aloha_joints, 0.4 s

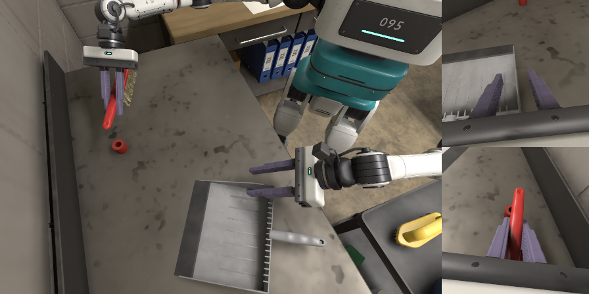R joints 10 77 8 70 -77 65 -53, 533 -608 92, 71 24 -66, 41 -91 11, 22. L joints 65 7 -61 74 -104 57 -23, 563 -167 59, 20 -76 -61, -97 -25 0, 50. Torso joints 347. Camera 788 -167 636, -44 -18 -88, -40 92 1
[1.131, 0.126, -1.059, 1.296, -1.809, 0.986, -0.401, 0.39, 0.180, 1.338, 0.132, 1.223, -1.337, 1.134, -0.916, 0.17, 0.347]

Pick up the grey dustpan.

[1.178, 0.206, -1.004, 1.331, -1.730, 1.062, -0.433, 0.47, 0.752, 1.212, -0.219, 0.869, -1.523, 1.226, -1.046, 0.00, 0.347]
